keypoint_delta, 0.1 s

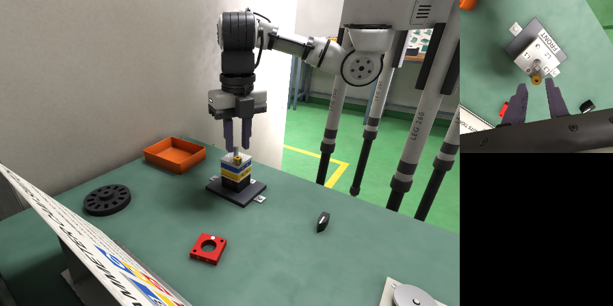R 14 250 508, 0 100 0, 93 0 38, 27. Base. Camera 390, -1 47 88, 100 1 0

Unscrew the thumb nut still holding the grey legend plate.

R500499500497500525503500475 B500500500
